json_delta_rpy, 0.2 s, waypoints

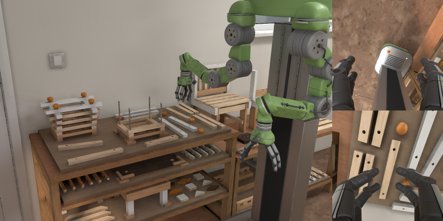R 118 -635 143, 5 0 -100, 95 32 5, 33, tips 18 -24 146, 18 25 146, -18 24 147, -18 -25 147. L 264 190 110, 0 0 -100, 34 -94 0, 126, tips 18 74 147, 18 -74 147, -18 -74 147, -18 74 147. Base. Camera 1238 1080 770, -47 -82 -33, -87 50 1

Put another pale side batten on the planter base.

{"right": {"position": {"x": -46.5, "y": -25.7, "z": -15.6}, "rotation": {"roll": 0.5, "pitch": -0.2, "yaw": -9.0}, "thumb": {"thumb_x": 0.0, "thumb_y": 0.5, "thumb_z": 0.0}, "index": {"index_x": 0.0, "index_y": -0.5, "index_z": -0.1}, "middle": {"middle_x": 0.0, "middle_y": -0.6, "middle_z": -0.5}, "ring": {"ring_x": 0.0, "ring_y": -0.1, "ring_z": -0.1}}, "left": {"position": {"x": 0.2, "y": 0.3, "z": -0.1}, "rotation": {"roll": 0.0, "pitch": 0.1, "yaw": 0.0}}, "base": {"forward": -0.1, "left": 0.0, "turn_left": 0.0}}
